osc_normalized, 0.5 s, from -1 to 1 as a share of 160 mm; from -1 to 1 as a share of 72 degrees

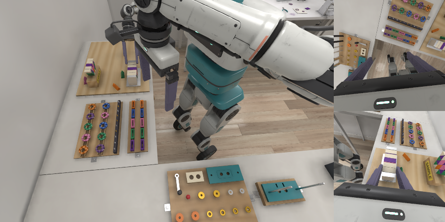R 345 -322 937, 31 64 -71, 90 -43 0, 49. L 422 123 1168, 0 0 -100, 0 -100 0, 128. Base. Camera 572 408 1532, -31 -47 -83, -85 52 2

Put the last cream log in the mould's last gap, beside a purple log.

[0.000, 0.000, 0.000, 0.000, 0.000, 0.000, -0.32, 0.000, 0.000, 0.000, 0.000, 0.000, 0.000, -1.00, 0.000, 0.000, 0.000]
